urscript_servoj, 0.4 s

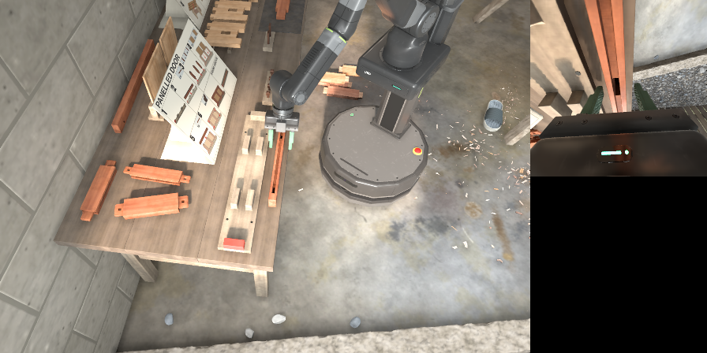R joints 9 58 72 19 38 -55, 672 -111 800, 26 17 -95, -54 84 0, 56. Torso joints 445. Base. Camera 1325 394 1849, -41 -37 -83, -65 76 -2
servoj([0.1533, 1.0059, 1.2554, 0.3362, 0.6656, -0.9628])
rq_move(125)
set_torso([0.445])
set_base([0.000, 0.000, 0.0000])

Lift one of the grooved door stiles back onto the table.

servoj([0.1528, 1.0042, 1.2600, 0.3374, 0.6573, -0.9652])
rq_move(209)
